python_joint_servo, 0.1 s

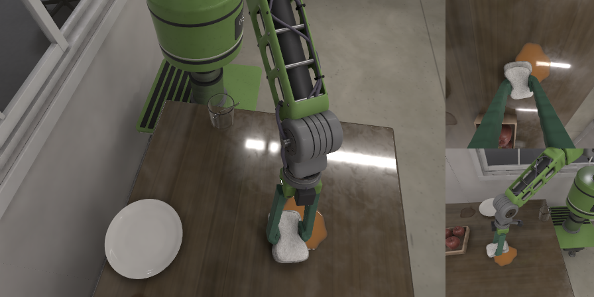R joints 62 66 55 -5 44 16, 440 -739 43, 6 -26 -96, 97 26 -1, 52. Torso joints 115. Camera 345 -920 742, -13 48 -87, 98 19 -5
arm.servo_j([1.082, 1.153, 0.968, -0.093, 0.764, 0.287])
arm.gripper.move(0.052)
torso.move(0.115)

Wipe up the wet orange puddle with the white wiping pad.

arm.servo_j([1.082, 1.174, 0.970, -0.091, 0.726, 0.284])
arm.gripper.move(0.050)
